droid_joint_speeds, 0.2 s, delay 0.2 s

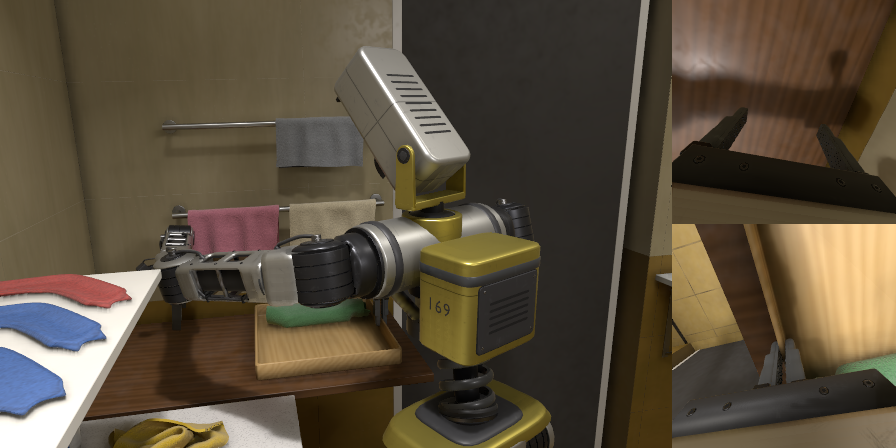R joints 75 45 -91 115 75 -84 94, 381 -157 31, 0 0 -100, 41 91 0, 7. L joints 79 32 -75 53 71 -83 -93, 623 301 88, 18 6 -98, 91 -39 14, 97. Torso joints 411. Base. Camera -545 582 571, 82 -53 -23, -55 -83 -3

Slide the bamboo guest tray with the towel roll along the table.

[-0.02, 0.22, 0.01, 0.09, 0.00, 0.03, -0.13, 1.00, 0.00, 0.00, 0.00, 0.00, 0.00, 0.00, 0.00, 0.12, 0.000, 0.000, 0.000, 0.00]
